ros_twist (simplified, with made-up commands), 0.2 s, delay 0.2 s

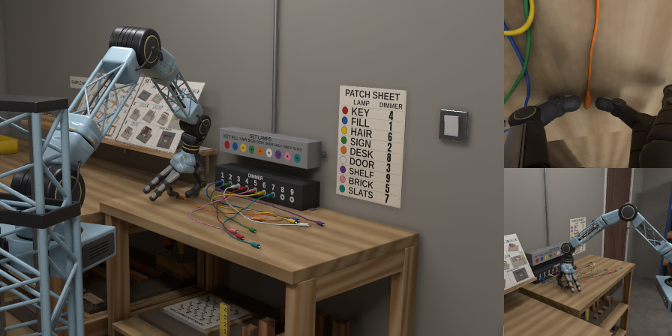R 824 31 11, 7 23 -97, -79 60 8, 23, tips 0 -24 158, 30 125 156, 0 22 160, -30 125 156. Base. Camera -1297 -1089 573, 91 37 -19, 38 -93 1

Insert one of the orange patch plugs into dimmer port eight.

twist: {linear: {x: 0.002, y: 0.000, z: -0.006}, angular: {x: 0.00, y: 0.00, z: 0.00}}
gripper: {position: 0.023}
thumb: {thumb_x: 0.000, thumb_y: 0.000, thumb_z: 0.000}
index: {index_x: 0.000, index_y: 0.000, index_z: 0.000}
middle: {middle_x: 0.000, middle_y: 0.000, middle_z: 0.000}
ring: {ring_x: 0.000, ring_y: 0.000, ring_z: 0.000}
cmd_vel: {linear: {x: 0.000, y: 0.000}, angular: {z: 0.00}}
